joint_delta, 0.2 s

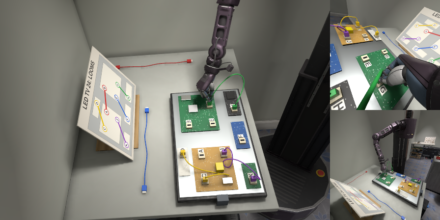R joints -30 68 -27 88 -30 -7 132, 271 -404 98, 5 34 -94, 91 -40 -10, 0, tips 13 33 105, 14 44 106, 5 38 52, -8 36 47, -18 35 43. Torso joints 923. Base. Camera 1019 -71 1040, -50 -38 -78, -55 83 -6

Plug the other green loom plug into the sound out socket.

R511489488486499505495500t502521492i503479491m500500500r500499500l500500500 T499 B500500500
